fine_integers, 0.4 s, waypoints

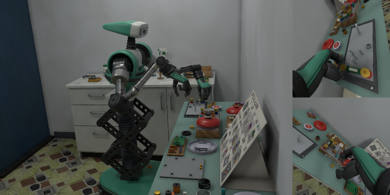R 430 -356 193, 0 0 -100, 100 8 0, 29, tips 15 25 124, 24 69 125, 7 70 126, -10 40 66, -22 39 60. L 520 59 45, 0 0 -100, -62 79 0, 18, tips 16 -28 124, 24 -62 126, 6 -60 125, -10 -40 66, -21 -39 59. Base. Camera 647 -1958 648, -25 93 -28, 97 24 -7
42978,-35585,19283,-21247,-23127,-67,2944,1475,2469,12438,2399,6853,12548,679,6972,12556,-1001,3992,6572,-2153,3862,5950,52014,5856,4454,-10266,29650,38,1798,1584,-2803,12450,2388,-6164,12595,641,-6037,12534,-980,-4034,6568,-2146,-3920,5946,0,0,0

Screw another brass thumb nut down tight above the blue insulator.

42945,-35547,19235,-21165,-23176,-30,2891,1435,2450,12452,2392,6832,12467,664,7102,12580,-1014,4079,6503,-2137,3903,5906,52274,5914,4369,-1110,31360,33,5,1665,-5519,11497,2149,-4449,11986,541,-4737,11934,-977,-4032,6141,-1993,-3925,5463,0,-26,0
